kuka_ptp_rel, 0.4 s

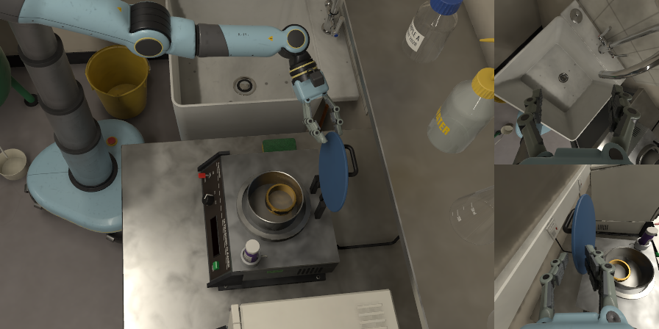R joints 57 1 29 -60 -68 -88, 715 -442 315, 33 -81 -48, -94 -29 -15, 31. L joints 30 0 90 0 -95 -136, 601 241 276, 41 0 -91, 64 -71 29, 104. Torso joints 736. Camera 390 -1029 1378, 11 44 -89, 99 -11 6

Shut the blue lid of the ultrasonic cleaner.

R: PTP_REL {A1 0.32, A2 0.74, A3 -1.24, A4 0.35, A5 1.16, A6 0.86}
L: PTP_REL {A1 0.01, A2 -0.08, A3 -0.01, A4 -0.09, A5 0.00, A6 -0.02}
